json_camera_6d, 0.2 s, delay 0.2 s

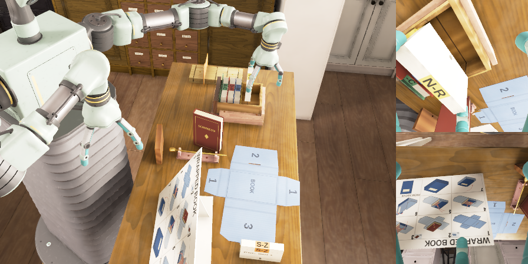R -234 26 1016, 0 69 72, 61 -57 55, 142, tips 0 -82 147, 71 41 147, -71 41 147. L 236 -200 1488, -10 68 73, 98 17 -3, 134, tips 0 74 146, 66 -37 146, -66 -38 146. Base. Camera 1098, 0 -69 -72
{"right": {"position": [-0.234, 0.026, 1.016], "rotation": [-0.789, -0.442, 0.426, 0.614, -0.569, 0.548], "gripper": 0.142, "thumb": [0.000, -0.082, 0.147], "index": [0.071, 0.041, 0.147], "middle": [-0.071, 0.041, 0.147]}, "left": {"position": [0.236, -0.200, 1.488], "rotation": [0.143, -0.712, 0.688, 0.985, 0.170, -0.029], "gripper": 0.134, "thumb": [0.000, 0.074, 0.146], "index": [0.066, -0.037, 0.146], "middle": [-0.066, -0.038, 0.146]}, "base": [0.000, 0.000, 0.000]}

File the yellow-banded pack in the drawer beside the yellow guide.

{"right": {"position": [-0.234, 0.026, 1.016], "rotation": [-0.790, -0.443, 0.425, 0.614, -0.569, 0.547], "gripper": 0.142, "thumb": [0.000, -0.082, 0.147], "index": [0.071, 0.041, 0.147], "middle": [-0.071, 0.041, 0.147]}, "left": {"position": [0.229, -0.186, 1.504], "rotation": [0.143, -0.711, 0.688, 0.985, 0.172, -0.028], "gripper": 0.119, "thumb": [0.000, 0.074, 0.146], "index": [0.041, -0.033, 0.149], "middle": [-0.042, -0.034, 0.149]}, "base": [0.000, 0.000, 0.000]}
